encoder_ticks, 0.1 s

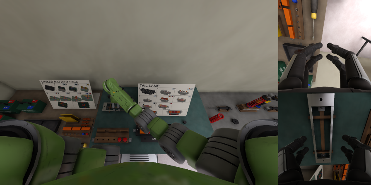R joints -44 30 16 51 138 123 2, 461 178 87, -3 -1 -100, -100 0 3, 96, tips 18 -56 146, 18 56 147, -18 56 147, -18 -56 146. L joints 89 -28 65 72 44 -125 -37, 92 589 123, 0 15 -99, -99 -14 -2, 10, tips 18 13 146, 18 -13 146, -18 -13 146, -18 13 146. Torso joints 835. Base. Head 0 57. Camera 103 4 818, 54 0 -84, 0 -100 0
1544,2394,2229,2632,3617,3447,2066,96,18,-56,146,18,56,147,-18,56,147,-18,-56,146,3056,1731,2782,2870,2545,630,1631,10,18,13,146,18,-13,146,-18,-13,146,-18,13,146,835,0,0,2048,2047,2696

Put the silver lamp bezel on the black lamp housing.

1543,2426,2193,2606,3651,3389,2101,97,18,-56,146,18,55,147,-18,56,147,-18,-57,146,3056,1730,2782,2871,2546,629,1630,10,18,13,146,18,-14,146,-18,-13,146,-18,13,146,835,0,0,2048,2048,2694
